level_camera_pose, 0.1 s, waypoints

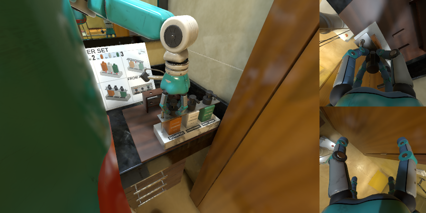R 368 -219 -372, 49 83 27, 47 1 -88, 126, tips 0 -73 123, 72 0 123, 0 72 123, -72 0 123. L 44 257 317, 0 100 1, -61 0 80, 26, tips 0 20 123, 20 0 123, 0 -20 123, -20 0 123. Base. Head 58 38. Camera 407, 0 62 79, 100 0 0
R592445157549583527547501412126t500500500i500500500m500500500r500500500 L511564329500600501439500580026t500500500i500500500m500500500r500500500 B500500500 E500500

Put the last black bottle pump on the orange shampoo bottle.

L511565329500600501483499599011t500488494i482501491m502517492r515501493
